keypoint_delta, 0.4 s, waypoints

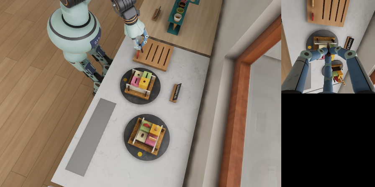R 43 673 568, 31 95 -5, 72 -26 -64, 6, tips 0 -9 146, 10 6 146, -10 6 146. Base. Camera 1734, 6 91 41, 100 -7 0

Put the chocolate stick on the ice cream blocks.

R475576439527491478513491483t500508496i490495494m510495494 B500500500
